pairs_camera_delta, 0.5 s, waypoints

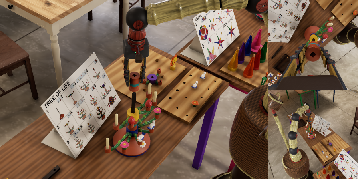R 1 -44 1477, -4 73 69, 99 -8 14, 42. Base. Camera 1387, 4 -72 -69

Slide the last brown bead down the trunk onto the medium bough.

position x=+0 y=+6 z=+7 rotation rx=+0.0 ry=-0.3 rz=+0.3 grip=-10 | base forward=+0 left=+0 turn_left=+0.0
